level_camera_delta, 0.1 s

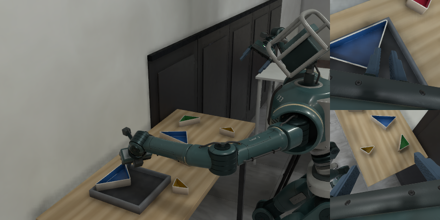R 417 520 1789, -68 67 -30, -65 -36 67, 110. L -150 746 1243, -23 77 60, 93 0 36, 18. Base. Camera 841, -1 39 92, 100 3 0

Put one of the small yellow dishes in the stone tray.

R500500500 L534493486500482500500 B500500500
